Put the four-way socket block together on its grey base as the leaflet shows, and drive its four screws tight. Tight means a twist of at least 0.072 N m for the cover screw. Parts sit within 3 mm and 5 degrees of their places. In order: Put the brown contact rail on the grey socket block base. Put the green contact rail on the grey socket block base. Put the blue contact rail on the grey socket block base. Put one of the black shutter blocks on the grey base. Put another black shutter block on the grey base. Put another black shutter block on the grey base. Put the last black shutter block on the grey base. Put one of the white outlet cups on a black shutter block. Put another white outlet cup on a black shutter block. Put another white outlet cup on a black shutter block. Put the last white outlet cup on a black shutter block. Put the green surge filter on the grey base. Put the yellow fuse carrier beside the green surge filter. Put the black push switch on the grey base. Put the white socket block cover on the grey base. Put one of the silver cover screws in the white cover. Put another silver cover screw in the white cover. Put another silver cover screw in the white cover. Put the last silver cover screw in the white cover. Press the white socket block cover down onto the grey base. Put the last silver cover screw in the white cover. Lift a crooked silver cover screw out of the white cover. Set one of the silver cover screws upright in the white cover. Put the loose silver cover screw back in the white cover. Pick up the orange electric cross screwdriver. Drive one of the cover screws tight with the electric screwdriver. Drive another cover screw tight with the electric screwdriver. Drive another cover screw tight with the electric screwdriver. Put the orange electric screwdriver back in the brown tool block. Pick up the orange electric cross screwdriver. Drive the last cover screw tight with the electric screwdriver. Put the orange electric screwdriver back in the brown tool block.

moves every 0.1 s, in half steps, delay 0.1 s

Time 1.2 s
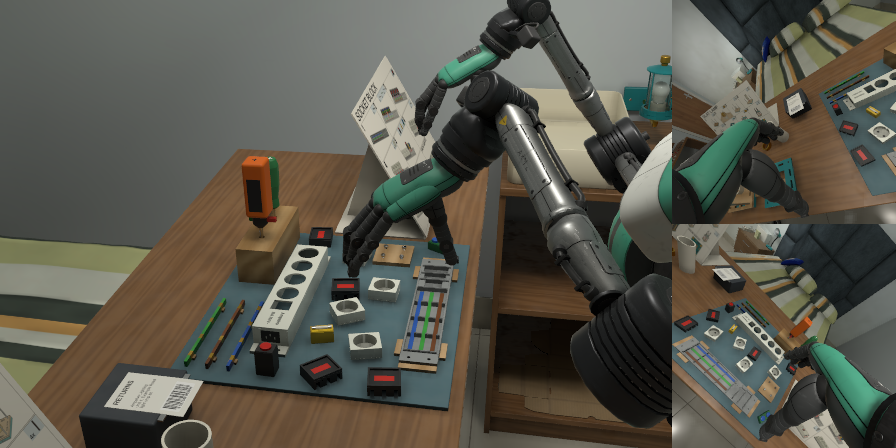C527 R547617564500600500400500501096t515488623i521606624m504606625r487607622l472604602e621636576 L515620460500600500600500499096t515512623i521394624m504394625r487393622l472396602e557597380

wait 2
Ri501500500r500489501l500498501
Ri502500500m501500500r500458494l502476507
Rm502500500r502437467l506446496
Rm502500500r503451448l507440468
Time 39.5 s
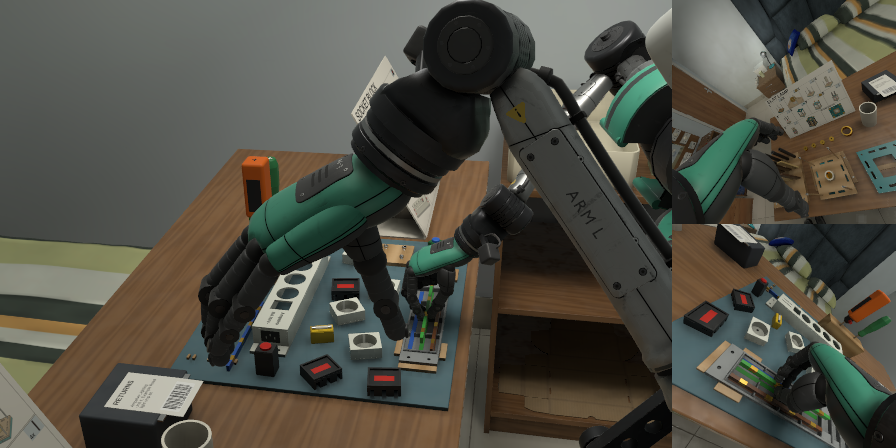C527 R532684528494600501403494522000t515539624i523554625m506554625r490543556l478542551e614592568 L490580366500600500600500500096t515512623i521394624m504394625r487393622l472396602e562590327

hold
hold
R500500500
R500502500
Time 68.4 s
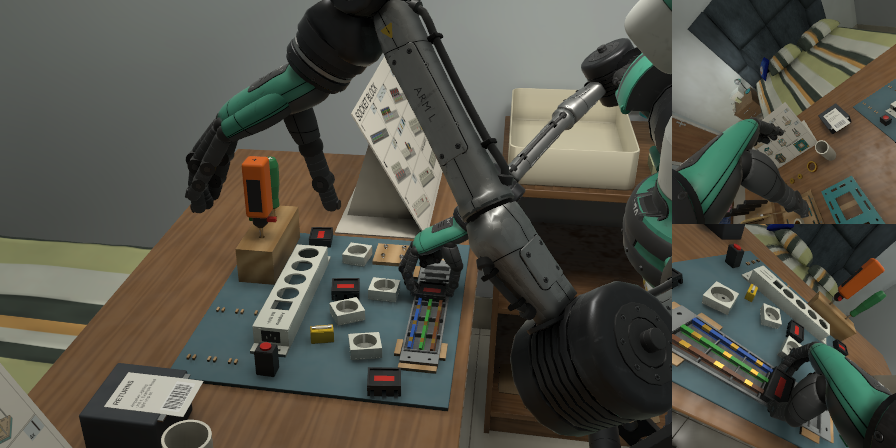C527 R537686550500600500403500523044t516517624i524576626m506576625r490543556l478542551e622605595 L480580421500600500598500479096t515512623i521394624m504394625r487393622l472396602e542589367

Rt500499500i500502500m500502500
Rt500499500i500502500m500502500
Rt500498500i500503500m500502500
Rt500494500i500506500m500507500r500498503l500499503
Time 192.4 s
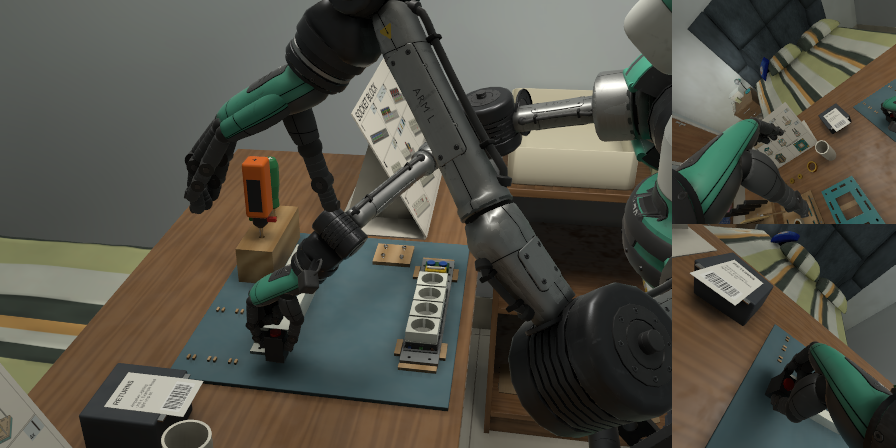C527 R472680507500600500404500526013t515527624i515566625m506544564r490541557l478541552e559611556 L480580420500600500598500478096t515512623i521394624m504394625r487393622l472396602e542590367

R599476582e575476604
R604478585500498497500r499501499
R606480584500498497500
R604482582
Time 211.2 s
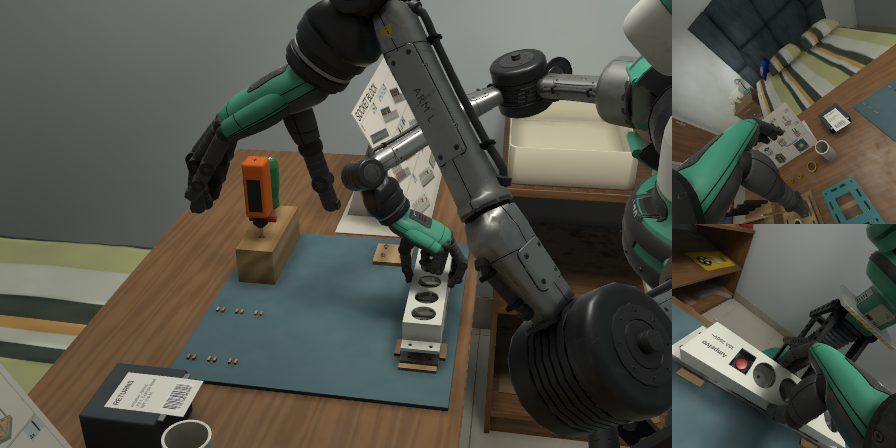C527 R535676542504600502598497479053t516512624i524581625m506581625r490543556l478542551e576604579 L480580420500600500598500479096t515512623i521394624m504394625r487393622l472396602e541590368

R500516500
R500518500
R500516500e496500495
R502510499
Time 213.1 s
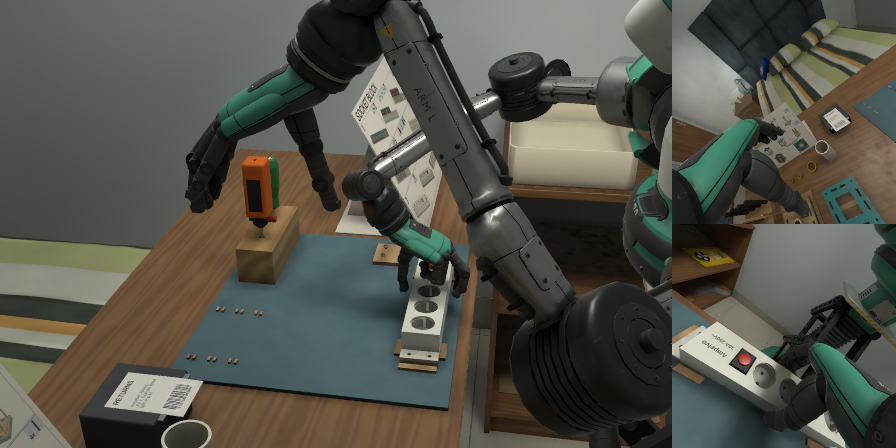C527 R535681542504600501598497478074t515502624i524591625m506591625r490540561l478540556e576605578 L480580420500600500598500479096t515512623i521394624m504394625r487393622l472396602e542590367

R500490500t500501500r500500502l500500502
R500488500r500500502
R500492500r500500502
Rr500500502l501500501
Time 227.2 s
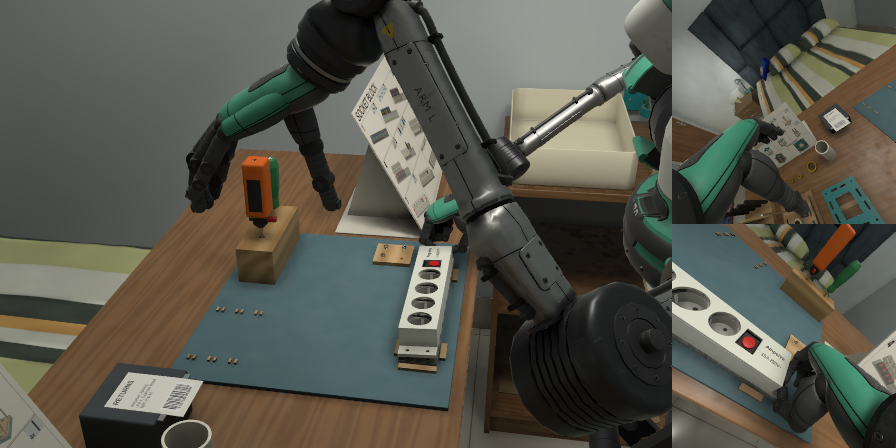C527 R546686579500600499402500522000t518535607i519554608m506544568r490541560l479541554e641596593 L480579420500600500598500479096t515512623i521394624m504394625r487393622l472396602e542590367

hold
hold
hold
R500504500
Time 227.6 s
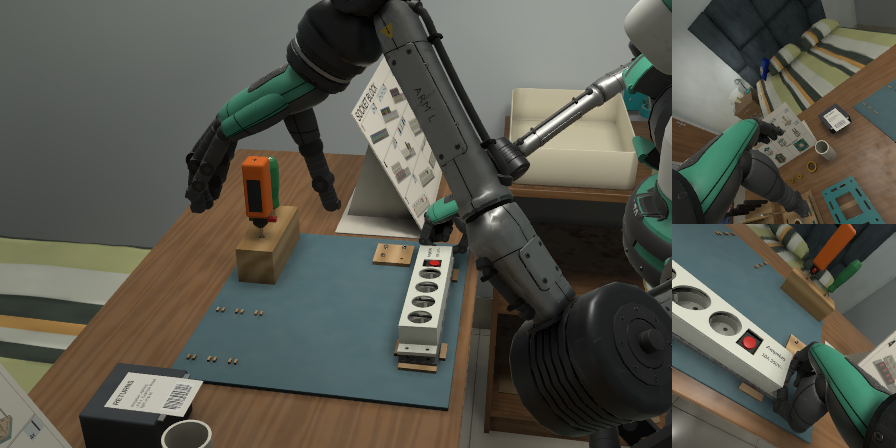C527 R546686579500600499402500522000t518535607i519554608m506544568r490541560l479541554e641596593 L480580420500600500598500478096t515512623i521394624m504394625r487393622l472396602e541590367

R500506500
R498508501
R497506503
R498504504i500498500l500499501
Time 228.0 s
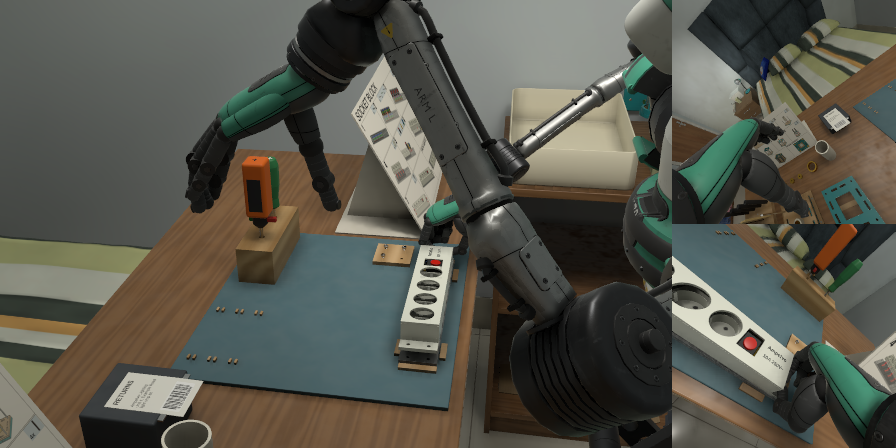C527 R546687579500600499402500522000t518535606i519554608m506544568r490541560l479541554e641596593 L480579420500600500598500478096t515512623i521394624m504394625r487393622l472396602e541590367

R499504506
hold
R500504503
Rt500504499i501497499l500501499
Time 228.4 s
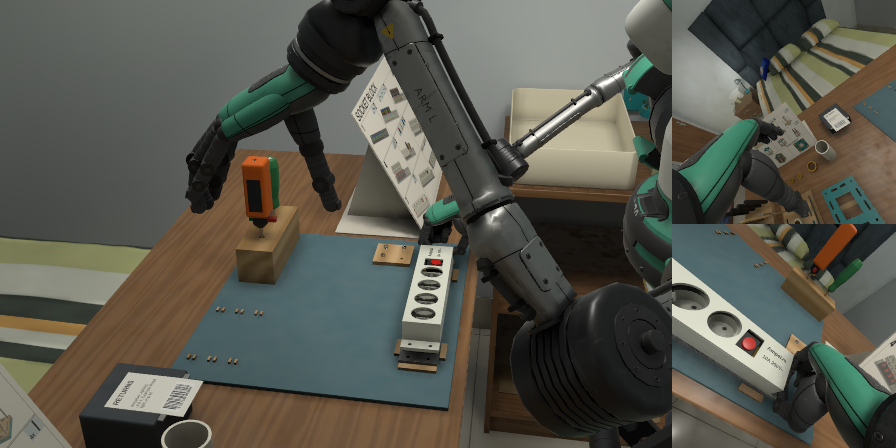C527 R546687579500600499402500522000t518535606i519554608m506544568r490541560l479540555e640596593 L480580420500600500598500479096t515512623i521394624m504394625r487393622l472396602e542590367

Ri501497498m500500499r500500499
hold
hold
Rt500502499i500498499
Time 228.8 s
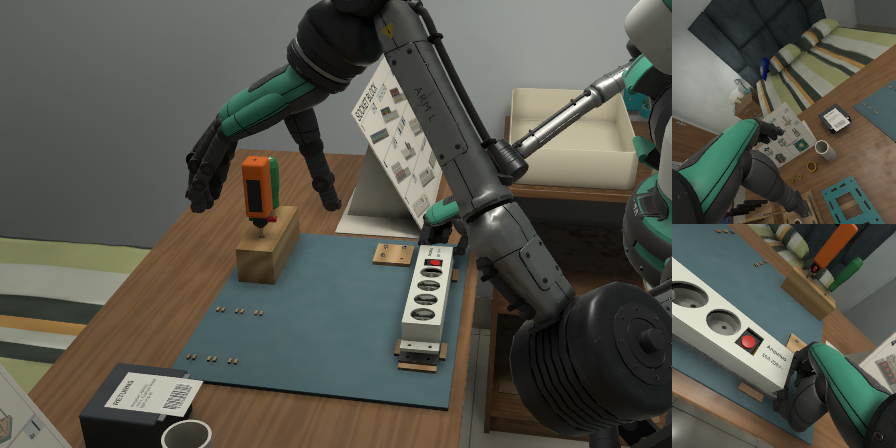C527 R546688579500600499402500522000t518536606i519553608m506544567r490541560l478541554e640596593 L480580420500600500598500479096t515512623i521394624m504394625r487393622l472396602e541590367

Rt500500499i500500501m500500501r500500501
Rt500499500i500501501
Rt500498500i500502500
Rt501497501i500503500
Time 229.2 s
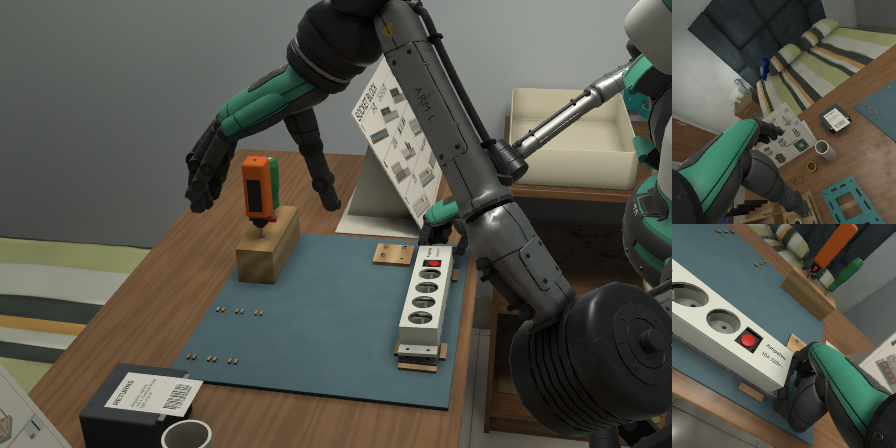C527 R546688579500600499402500522000t518536606i519554609m506544568r490541560l478541554e640596593 L480580420500600500598500479096t515512623i521394624m504394625r487393622l472396602e542590367

Rt500495501i499507499m500500502r500500501l500500502
Rt500497500m500500504r500499503
Rt499500500m500500505r500499504
Rr500499503l500500502
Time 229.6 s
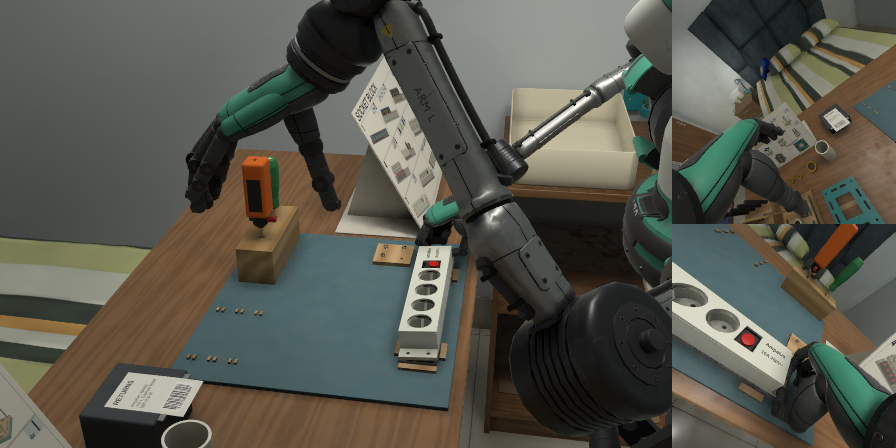C527 R546688579500600499402500522005t518532606i518561608m506544571r490541562l478541556e640596593 L480580420500600500598500479096t515512623i521394624m504394625r487393622l472396602e541590367

Rm500500502r500500502
R498494501500498500500t500497500i499503500r500500502
R495484504m500500501l501498502
R486480511500492500500
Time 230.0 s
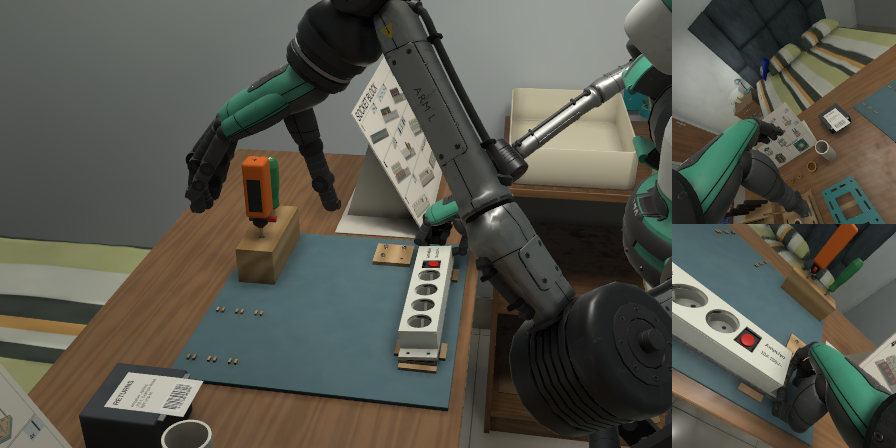C527 R545687579500600499402500521007t518531606i518563608m506544573r491540566l478541558e640596593 L480580421500600500598500479096t515512623i521394624m504394625r487393622l472396602e542590367

R471486521500482500500
R454496535500472500500l500500501
R442500546499466498500
R440502550500464500500
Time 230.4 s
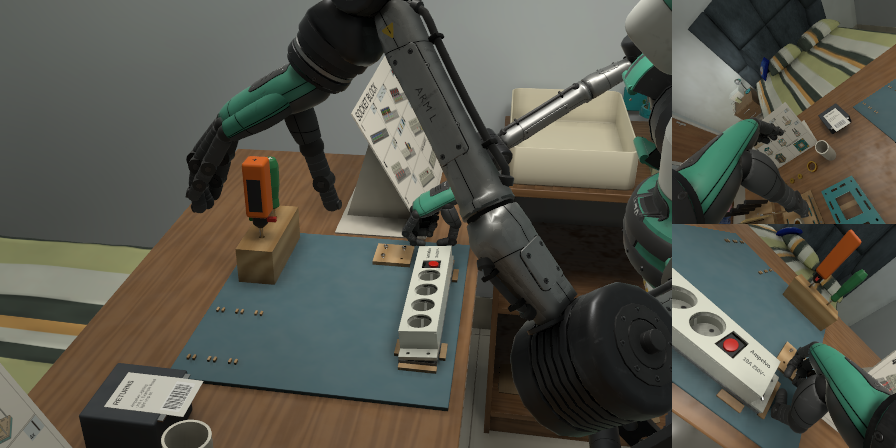C527 R539685585501600500400501508009t518530606i518564608m506544574r491540566l479539559e638597594 L480579420500600500598500479096t515512623i521394624m504394625r487393622l472396602e542590367

R445502543500466500500
R457504533501474502500
R473508520501484502500
R486510511501492502500
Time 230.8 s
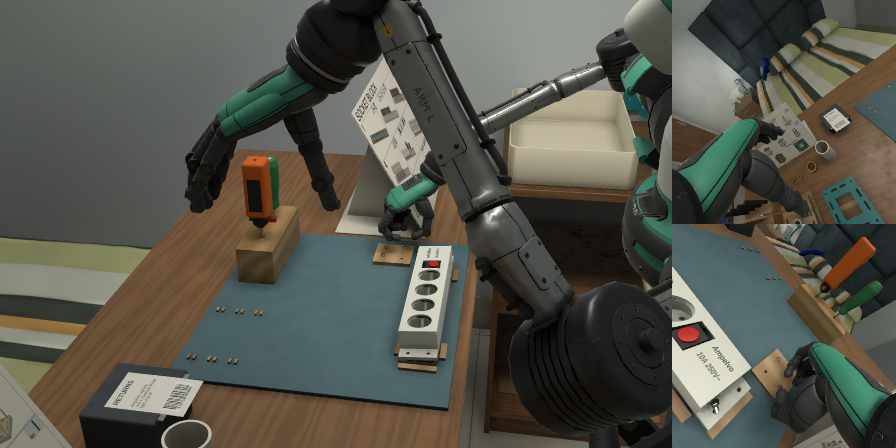C527 R529686593501600500401501487009t518530606i518564608m506544574r491540566l479539560e627599595 L480580421500600500598500479096t515512623i521394624m504394625r487393622l472396602e542590367

hold
hold
hold
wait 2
R502500499
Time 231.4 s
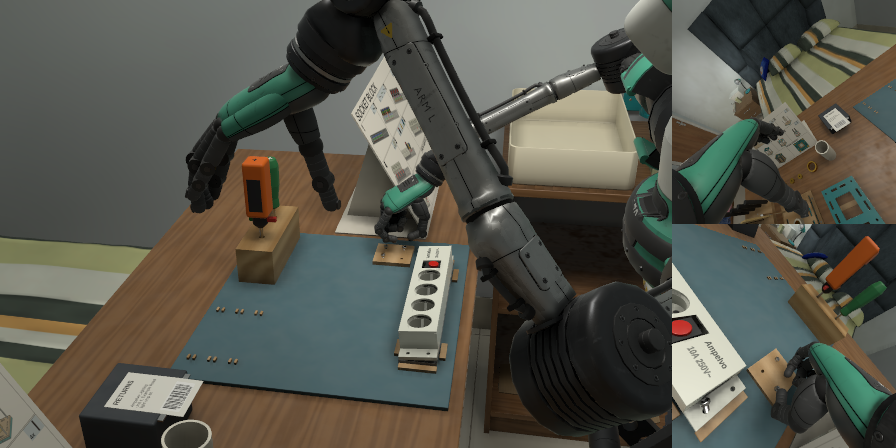C527 R528687594500600500401500485009t518530606i518564608m506544574r491540566l479539560e625600595 L480580420500600500598500479096t515512623i521394624m504394625r487393622l472396602e542590367

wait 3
R501508502
R501516502498498501500
R501520502
R501518502
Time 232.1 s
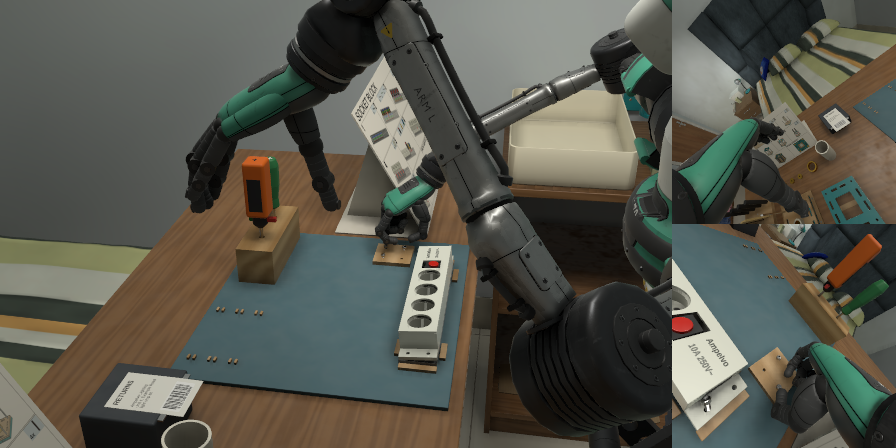C527 R528688594500600500401500485009t518530606i518564608m506544574r491540566l479539560e625600595 L480580420500600500598500479096t515512623i521394624m504394625r487393622l472396602e542590367

R502512499
hold
R500500500
Rt500503500i500497500
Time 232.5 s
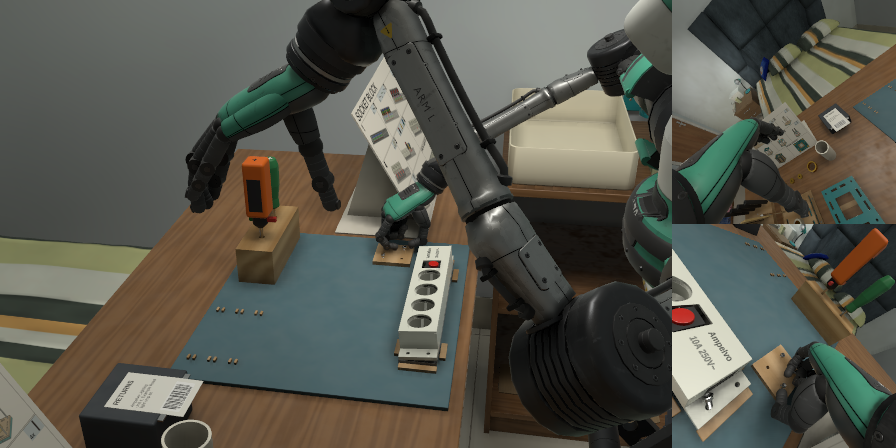C527 R528691594500600500401500484009t518530606i518564608m506544574r491540566l479539560e624601595 L480580421500600500598500479096t515512623i521394624m504394625r487393622l472396602e541590367

Rt500505500i501495500
Ri501495500
Ri501495500
Ri500495500
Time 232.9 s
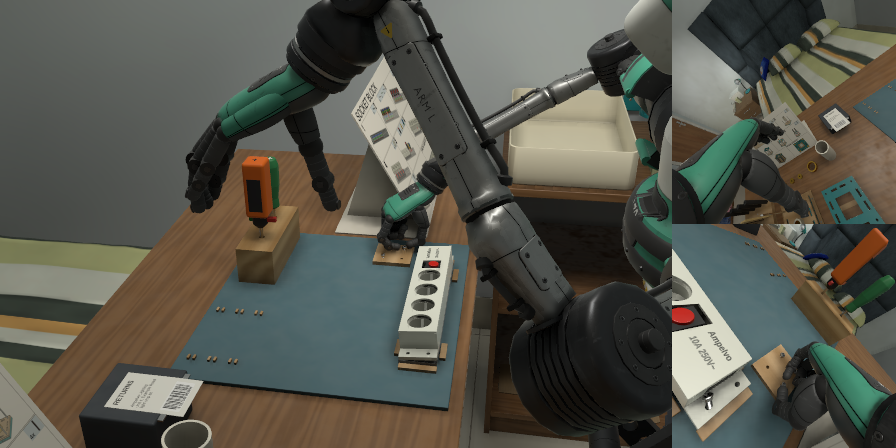C527 R528691594500600500401500484002t518534606i519559608m506544574r491540566l479539560e624601595 L480580421500600500598500479096t515512623i521394624m504394625r487393622l472396602e542590367

Rt500501500i500495500
Rt500502500i501495500
Rt500499500i500499500
Rt500501498i500498498m500500499r500500499l500500499
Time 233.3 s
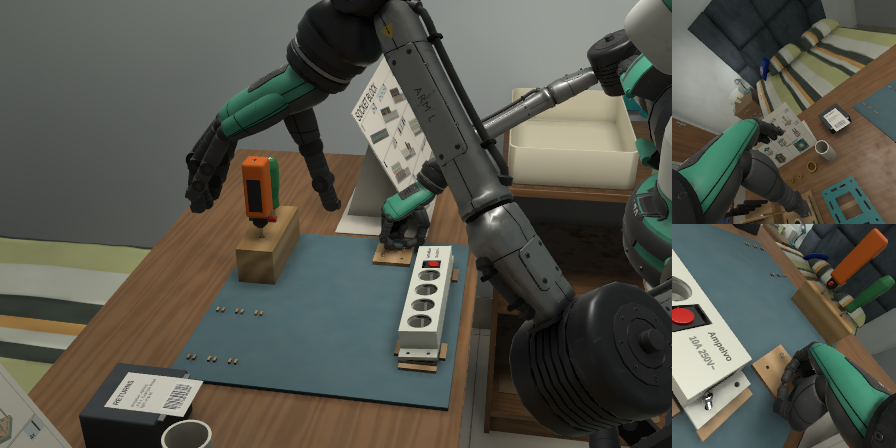C527 R528691594500600500401500484000t518535607i519555609m506544574r491540566l479539560e624601595 L480580420500600500598500479096t515512623i521394624m504394625r487393622l472396602e542590367

Rt500502498m500500497r500500497l500500497
Rt500504499i500497499l501500497
Rt500503499m500500497r500500497
Rt500502499i500498499m500500497r499500497l500501498
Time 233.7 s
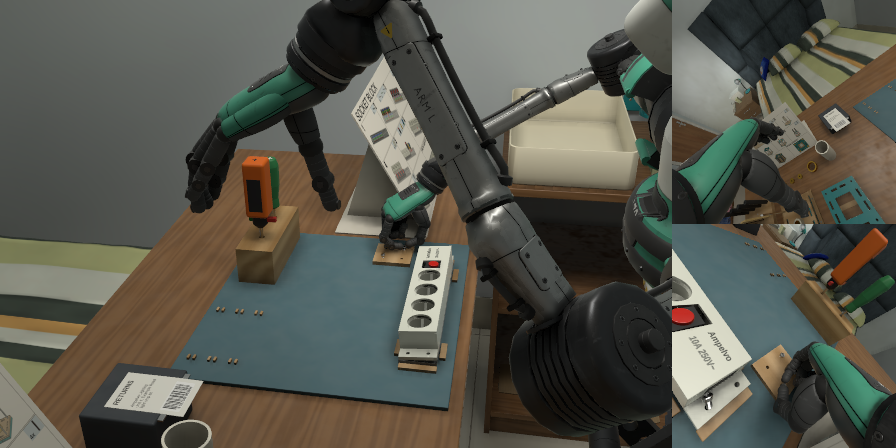C527 R528691594500600500401500484000t517535606i519554608m507544571r491540563l479539557e624601595 L480580420500600500598500479096t515512623i521394624m504394625r487393622l472396602e542590367

Rm500500497
Rr500501498
hold
hold
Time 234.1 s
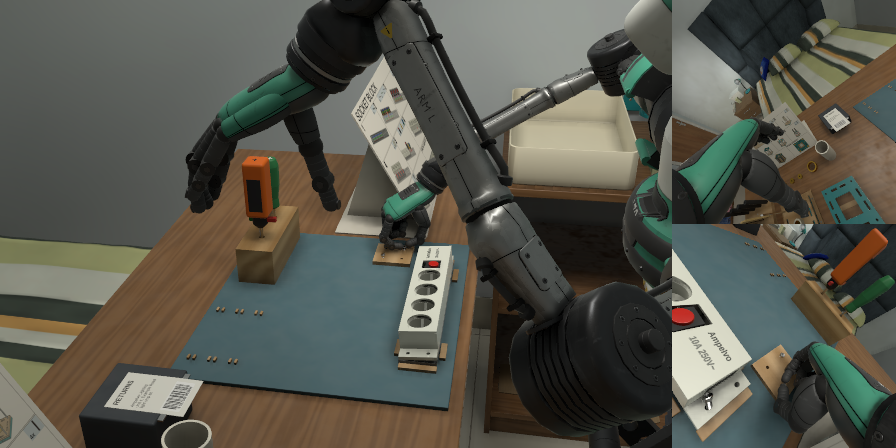C527 R528691594500600500401500484000t517535606i519555608m507544568r490541561l478540555e624601595 L480580420500600500598500479096t515512623i521394624m504394625r487393622l472396602e542590367

R500498500
R500490500
R500478500
R503464497500504500500
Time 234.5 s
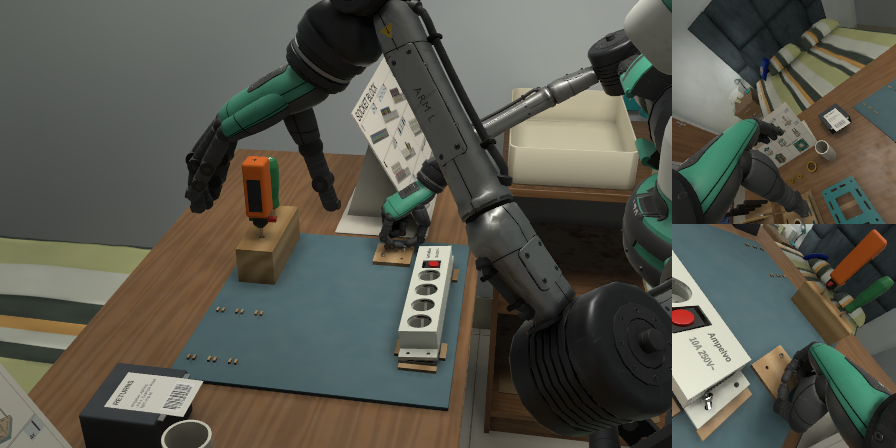C527 R528690594500600500401500484000t517535606i519555608m507544568r490541560l478540555e624601595 L480580421500600500598500479096t515512623i521394624m504394625r487393622l472396602e542590367

R508452488500510500500
R520450473502520499500
R533456455500534497500
R539476447499542498500
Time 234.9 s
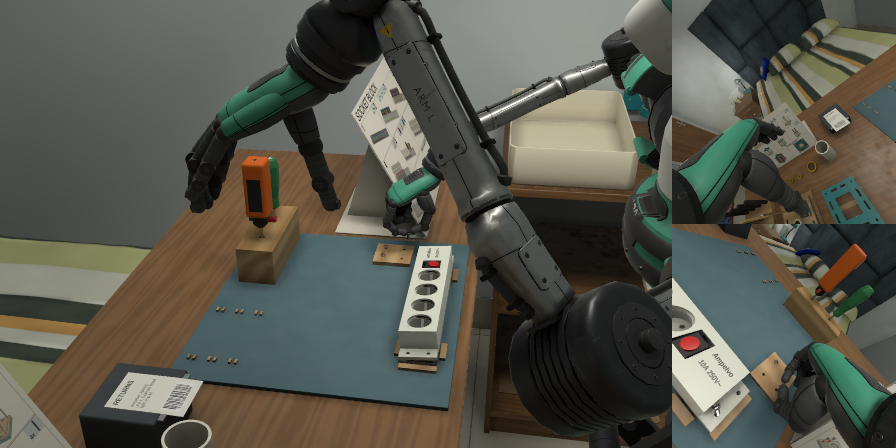C527 R531681591500600500400500494000t517535606i519554608m507544568r490541560l478540555e629598595 L480580421500600500598500479096t515512623i521394624m504394625r487393622l472396602e541590367

R538496445500544500500
R530518457500536500500
R516532476500522500500t501503500i501497499l500500499
R505532491t501503499m500500499
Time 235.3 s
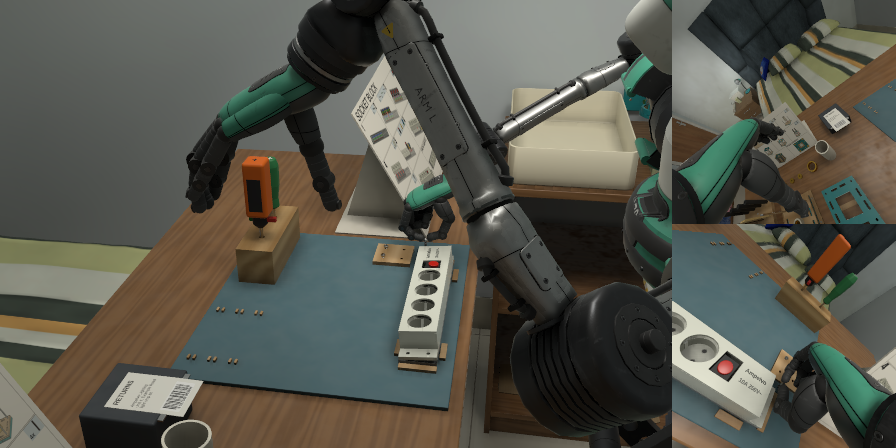C527 R537681581500600500402500521000t517535606i519554608m507544568r490541560l478540555e636597594 L480579420500600500598500479096t515512623i521394624m504394625r487393622l472396602e542590367

R500518497t501502500
R500504500t500502499
Rm500500501
hold
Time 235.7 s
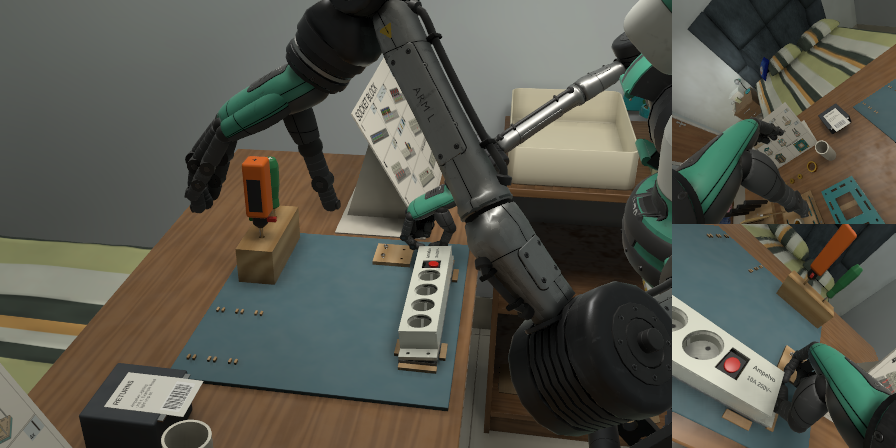C527 R538685580501600500402501522000t518535607i519554608m507544567r490541560l478540554e634597595 L480580421500600500598500478096t515512623i521394624m504394625r487393622l472396602e542590368

hold
hold
hold
hold
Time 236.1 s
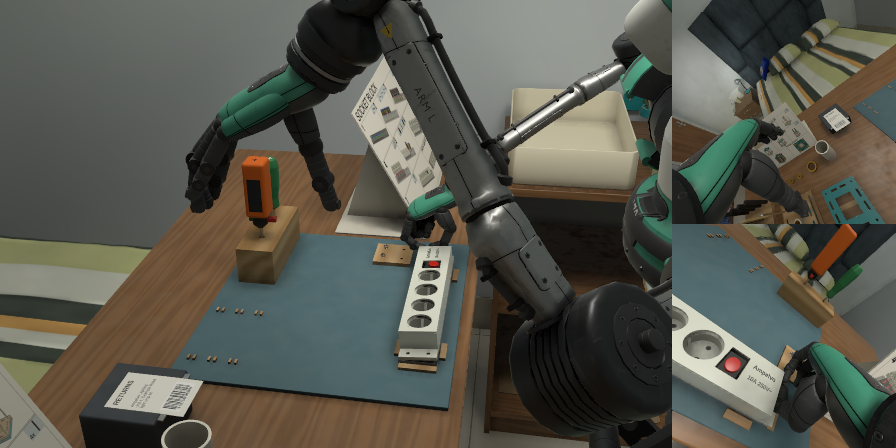C527 R538685580501600500402501522000t518535607i519554608m507544568r490541560l478540554e634597595 L480580421500600500598500479096t515512623i521394624m504394625r487393622l472396602e542590367

R498506501500500503500
R500512503
R500514503501500502500
R498512501
